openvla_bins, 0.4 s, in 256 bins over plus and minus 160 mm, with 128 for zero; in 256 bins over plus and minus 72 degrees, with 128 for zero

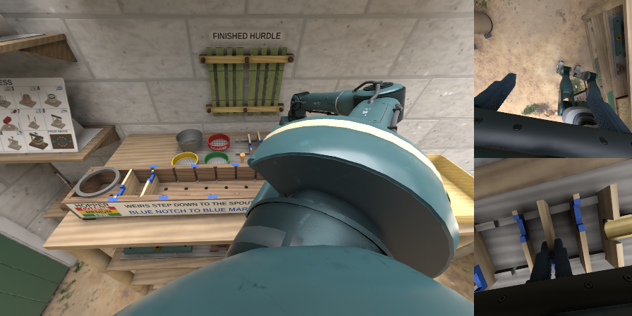R 246 -94 819, 1 59 81, 100 -3 2, 7. L -435 186 -90, 0 74 67, 51 -57 64, 110. Base. Head -59 42. Camera 544, 0 -74 -67

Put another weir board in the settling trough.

117 80 76 128 128 128 0 128 128 128 128 128 128 255 128 128 128 128 128
